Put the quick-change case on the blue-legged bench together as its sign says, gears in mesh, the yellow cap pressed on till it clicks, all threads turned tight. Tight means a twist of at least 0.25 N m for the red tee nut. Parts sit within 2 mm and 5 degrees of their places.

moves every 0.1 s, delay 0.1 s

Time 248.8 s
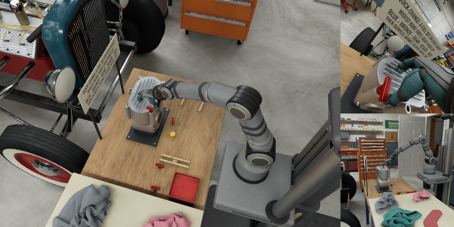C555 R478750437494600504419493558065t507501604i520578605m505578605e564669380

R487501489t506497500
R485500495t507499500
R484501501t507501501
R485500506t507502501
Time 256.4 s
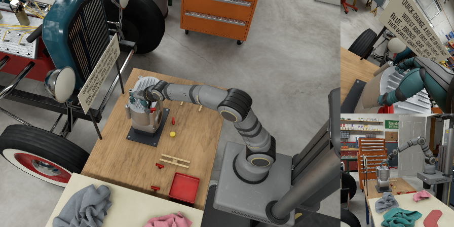C555 R469751436495600504419493558070t518496604i520578605m505578605e557673381

Rt494509501
Rt493509501
Rt492509501
Rt492509501
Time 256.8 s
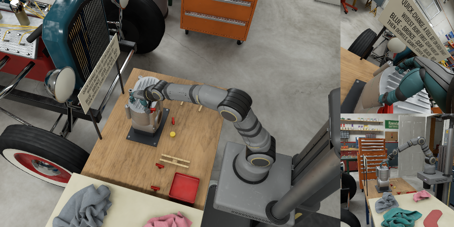C555 R469751437495600504419493558068t517498604i520578605m505578605e557673381

Rt491509500
hold
R503500505t491508500
R503500508
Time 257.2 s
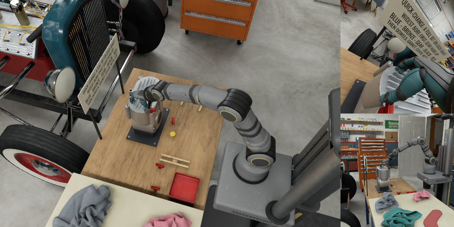C555 R469751436495600504419493558066t515500605i520578605m505578605e557673381

R504500509t491507500
R504500508
Rt490507500
hold
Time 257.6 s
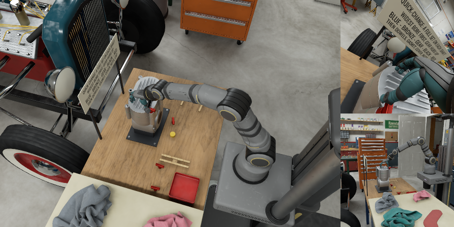C555 R469751437495600504419493558066t515500605i520578605m505578605e557673382

Rt489507500
Rt488507499
R503500504
R503500499
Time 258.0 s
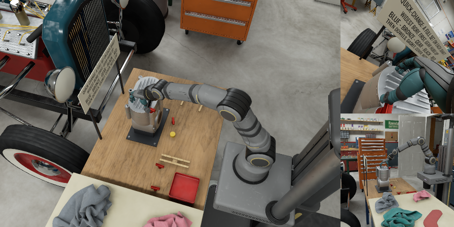C555 R469751438495600504419493559066t515500605i520578605m505578605e557673382

R503498492t487507499
R505492488
R506485488t495506500i500497500m500497500
R508475494500497500500t503506500i500491500m500491500
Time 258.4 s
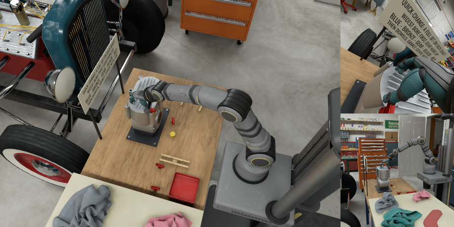C555 R469750435494600504419493559062t509504604i520578605m505578605e557673380

R510468502500494501500t505509500i500488500m500488500
R518468515500489502500t505509500i500488500m500488500
R528474526500484502500t503500500i500499500m500499500
R539482535500480503500t502504500i500498500m500498500
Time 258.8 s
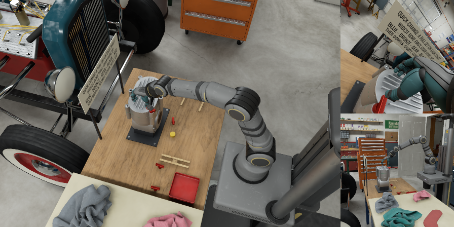C555 R471741435493600504416492554042t511512604i520567605m505568605e563669380

R548490540500478503500t501502500i500496500m500496500
R554500541500477504500t500504500i500495500m500495500
R558508539500477504500t500503500i500496500m500495500
R559519534500477505500t500505500m500499500
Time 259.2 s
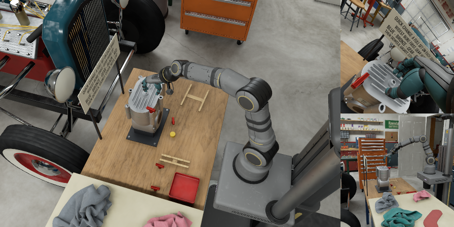C555 R485736447490599502406490532036t513515605i520563605m505564605e572668388

R559528529500477504500t500501500i500499500m500499500
R556538523501477504500t500503500i500498500m500498500e499515536
R551546518501478503500t500499500i500499500m500499500
R543554511501479503500
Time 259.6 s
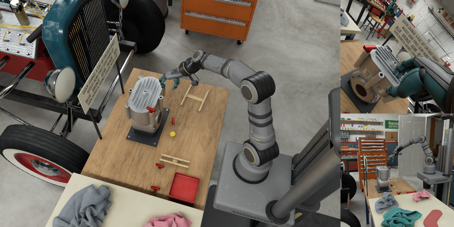C555 R503744458485599498401485507031t513518605i520561605m505562605e576670397

R535561506500480503500
R524565502500481503500
R515568500500481503500
R505569498500482503500
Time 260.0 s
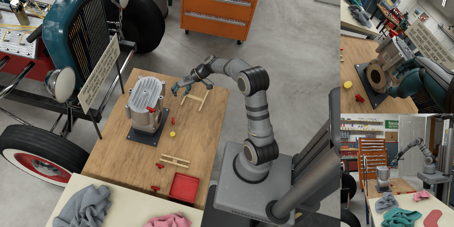C555 R515763461482598494403481483031t513517605i520561605m505561605e576678410

R497569497500482503500
R488568497500483502500
R483566497501484502500
R480561498501486502500
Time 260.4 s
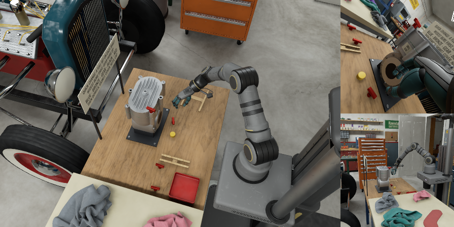C555 R515786461480597490410478463031t513517605i520561605m505561605e573693424

R482554498501488502500
R487542499501491502500
R492530499501494501500
R496517499
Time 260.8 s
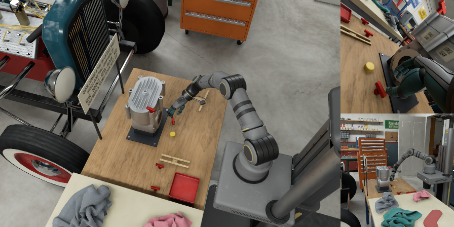C555 R509805460480597487417476450031t513517605i520561605m505561605e567712431

R499508499500498500500
hold
hold
hold
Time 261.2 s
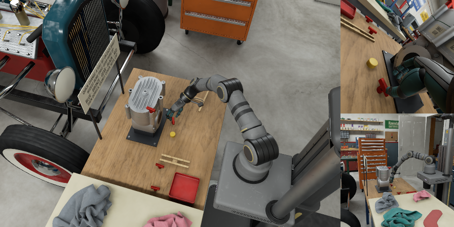C555 R507809460480597487419476447031t513517605i520561605m505561605e566717431

R502503498500501500500
R502508498
R502514498501501501500
R501517498501501501500
R501517498
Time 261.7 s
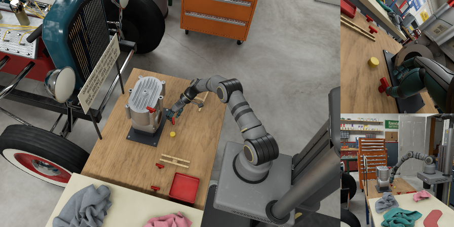C555 R507812460479597487418476447031t513517605i520561605m505561605e566719432

R501514499
R501509499
hold
hold
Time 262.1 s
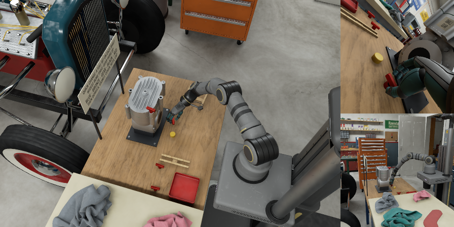C555 R507816460479597487418476448031t513517605i520561605m505561605e566722432

Rt500503500i500497500m500498500
Rt500505500i500495500m500495500
Rt500505500i500495500
Rt500505500i500495500m500495500
Rt500505500i500495500m500495500
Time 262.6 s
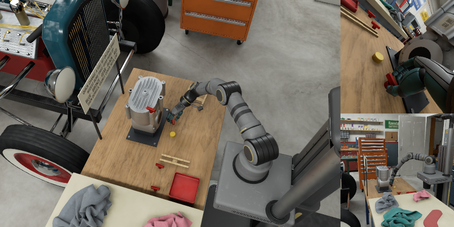C555 R507817460479597488418476448023t513521605i520557605m505557605e566722432

Ri500495500m500495500
Rt500504500i500494500m500495500
Rt500505500i500494500m500495500
Rt500505500m500496500
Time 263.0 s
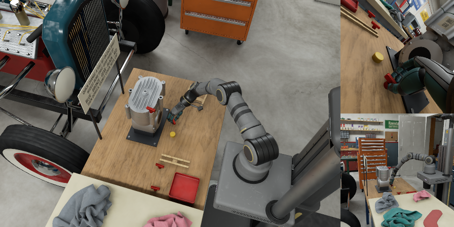C555 R507816460479597488418476448013t513526605i520551606m505552605e566722432

Rt500501500i500498500m500499500
Rt500506498i499497499m500498499
Rt501511496i499495497m500496497
Rt501513495i499494497m500495497
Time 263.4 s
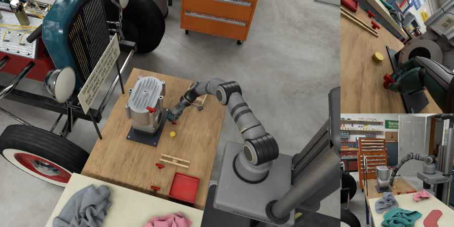C555 R507816460479597488418476448010t513527605i520549606m505550606e566722432

hold
Rt501512496i499493498m499494498
hold
Ri498493498
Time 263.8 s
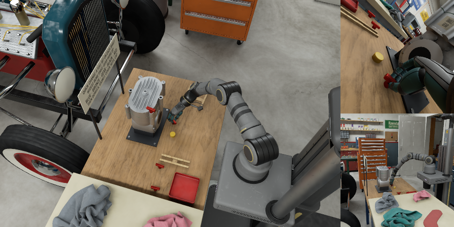C555 R507817460479597488418476448008t513528604i521548605m506549605e566722432

hold
hold
hold
hold
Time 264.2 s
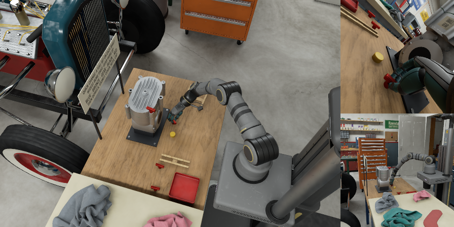C555 R507816460479597488418476448008t513528604i520548605m505549605e566722432

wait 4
R502494498
R502485498
R504472497500502500500
R507460495500505500500
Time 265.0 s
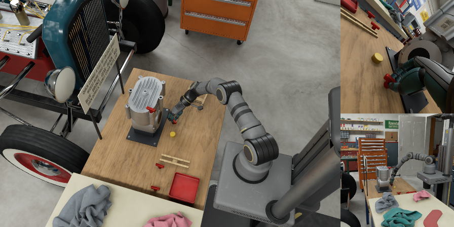C555 R507815460479597488418476448008t513528604i520548605m505549605e566721432

R514449491500508500500e507449488
R520443488500511500500e510442482
R523438488499512500500
R520436490499513500500
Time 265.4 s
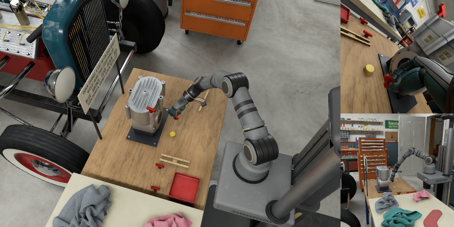C555 R511799458478597490414476454008t513528604i520548605m505549605e570703429

R515434494499513500500
R509434498499514500500
R501434503499514500500
R495434508499515500500
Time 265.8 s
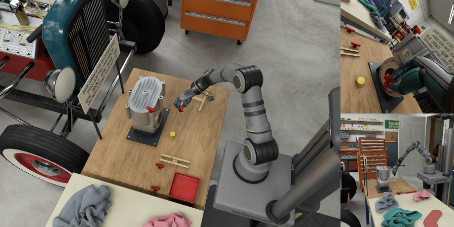C555 R516777456477597493408476468008t513528604i520548605m505549605e576684418

R487437515500515500500
R480441520500515500500
R471448526500515500500
R465456530500516501500
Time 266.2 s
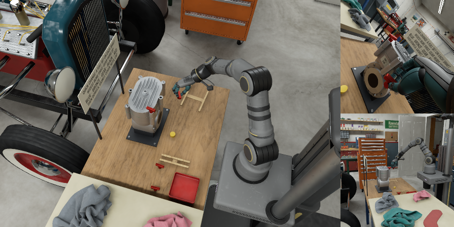C555 R511753461476597497404476487008t513528604i520548605m505549605e577674406

R462470533500515501500
R464484531500514501500
R471498525500511500500
R480506517500508500500
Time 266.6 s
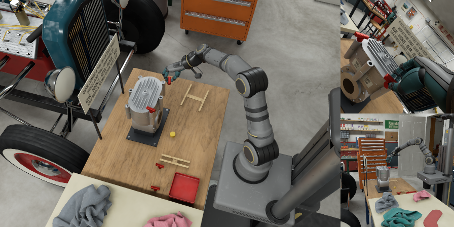C555 R498743472476597501403476504008t513528604i520548605m505549605e572677408

R490507509
R497505503501502501500
R501502500501501501500
hold
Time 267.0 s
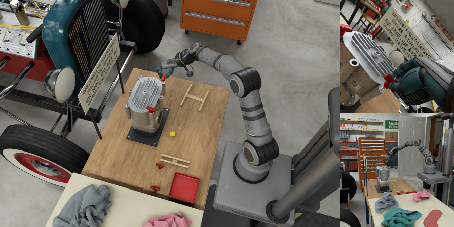C555 R494745475476597502403476509008t513528604i520548605m505549605e570679410

hold
R501502500500500498500
R501502500500500497500
R500502500500500495500
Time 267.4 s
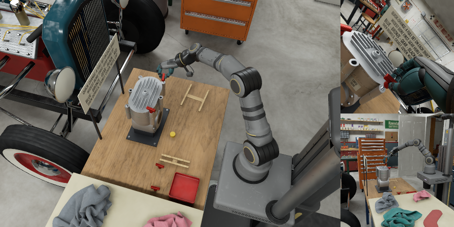C555 R494745476476597503403476509008t513528604i520548605m505549605e571679410

R500502500501500495500
R501505500
R502507500
R502509499
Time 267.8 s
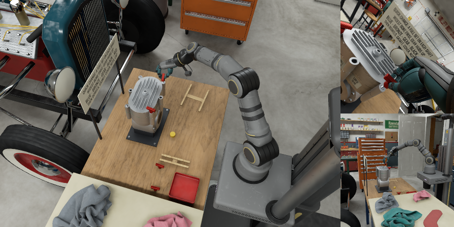C555 R494746476481598503402481509008t513528604i520548605m505549605e569680410

R502508499
R502506499
R502504499
hold
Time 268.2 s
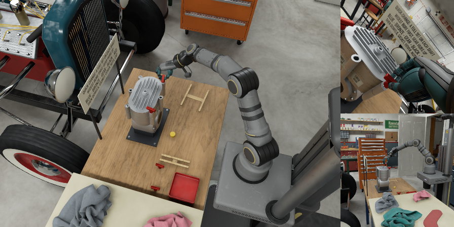C555 R494748476482598503402481509008t513528604i520548605m505549605e569680410

hold
R501500499t501506498i499496499m500497499
R500499498500500499500t501500500i500500501m500499500
R498499498499500498500t500499500i500501500m500501500
R496499498499500497500
R494500498499500496500m500501500
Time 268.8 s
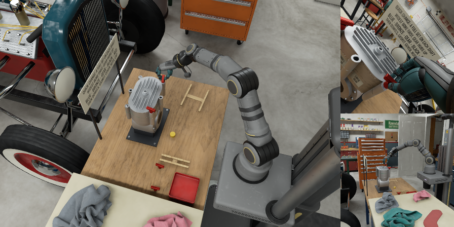C555 R493748476483598503402482509010t513526605i520549606m505549605e568680410

R492501497499500496500
R491502496499500496500t501498499i500506500m500506500
R490503494499500496500t501502499i500505500m500503500
R488504492499500496500t502499499i500509500m500508500
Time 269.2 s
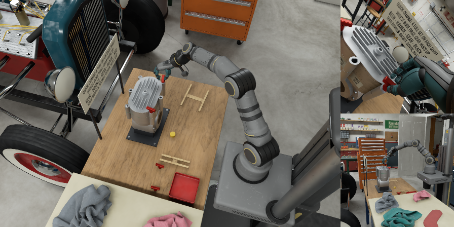C555 R491748476487599502401487509018t511520605i520550605m505551605e566682410

R487504490499500497500t503496499i500512500m500512500
R486504489499500497500t504492499i500516500m500516500
R485504489t505488499i500518500m500518500
R483503493t504488499i500516500m500516500
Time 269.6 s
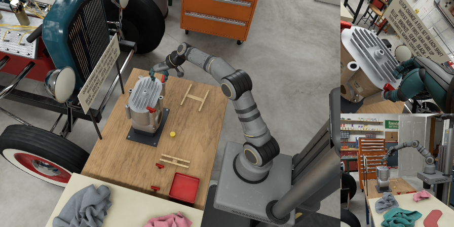C555 R488749473492600501401492509044t511506604i520563606m505563605e563683410

R481503498t503490499m500510500
R483503505t501494499
R486502511500500500500t500499500
R494501516t498502501
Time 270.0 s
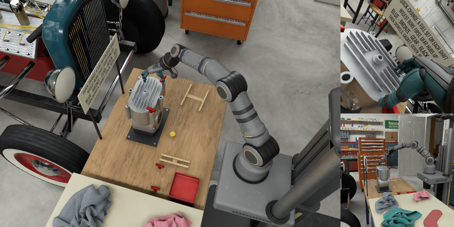C555 R481750472493600501401493509073t516492603i520579606m505578605e559686410

R500501518t496504501
R508501517t494506501
R514501516t493506501
R519501512t491504500
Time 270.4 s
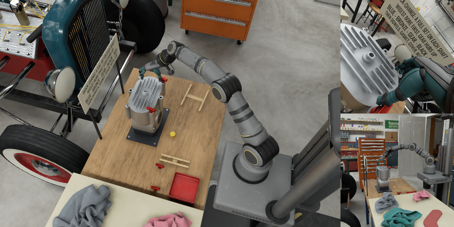C555 R479750477494600500401494510070t519496604i520579606m505578605e557691414

R521501507t491501500
R522501499t493498499
R521501493t496496499
R517501487t498495499
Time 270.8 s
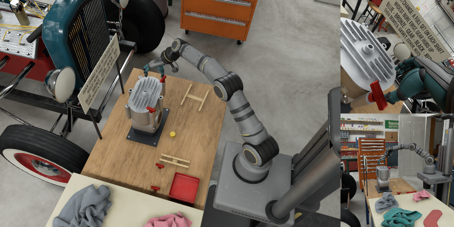C555 R484750481493600501401493510063t510503605i520579606m505578605e559691415

R512501484t501494499
R505501481t503494500
R499501481t505495500
R493501483t506497500
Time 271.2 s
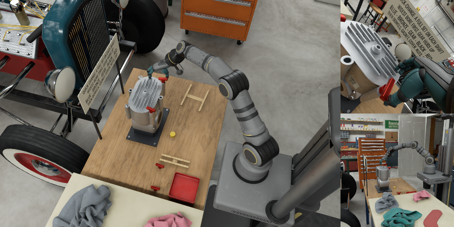C555 R488750477493600501401493509067t506499604i520579606m505578605e562685412

R489501486t507499500
R486500492t507501501
R484500497t507502501
R485501504t505504501
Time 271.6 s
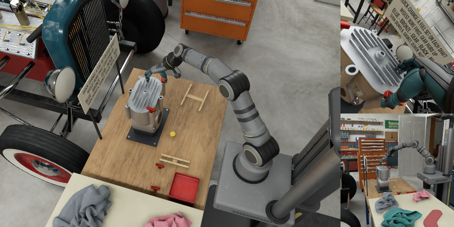C555 R485750472493600501401493509072t511494603i520579606m505578605e561684410

R487501508t503506501
R492501512t501508501
R497501515t499508501
R504501517t496507501
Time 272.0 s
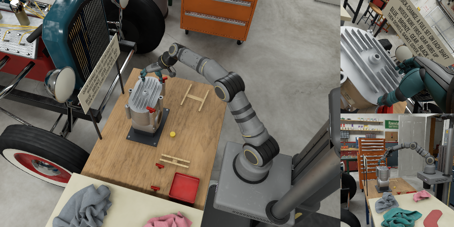C555 R480750474494600500401494509071t518495604i520579606m505578605e558688412

R511501516t494505501
R516501513t493503501
R520501508t492500500
R521501503t493497499
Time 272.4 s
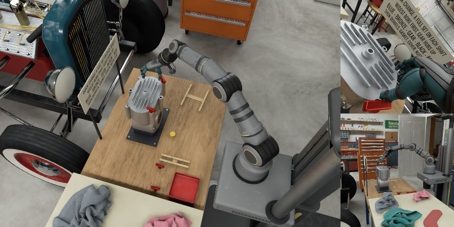C555 R481750480493600501401493510061t516505606i520579606m505578605e558692415

R521502497t494494499
R518502490t497492499
R514501485t499492499
R507501481t502492499
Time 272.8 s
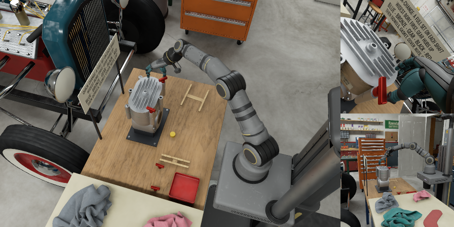C555 R487750480493600501401493510062t508504605i520579606m505578605e561688414

R501501481t504493499
R495501482t505495499
R490500485t506498500
R486500490t507500500
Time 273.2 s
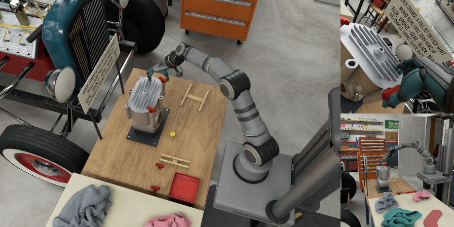C555 R488750474493600501401493509071t508495603i520579606m505578605e562684411

R484500496t507502501
R484501502t506503501
R487501508t503505501
R491501513t501506501
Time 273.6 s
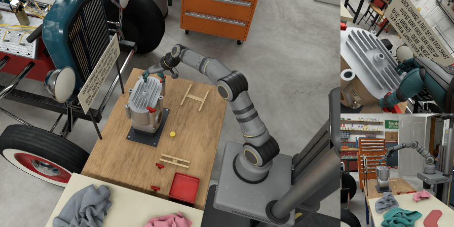C555 R482750472493600501401493509073t515493604i520579606m505578605e560685411

R496501515t498507501
R503501516t497507501
R509501515t495506501
R515501513t493504500
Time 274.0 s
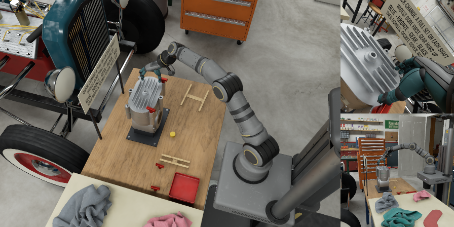C555 R479750477493600500401493510067t519499604i520579606m505578605e557691414

R519501510t492501500
R521501504t492498499
R522501498t493495499
R519502491t496493499
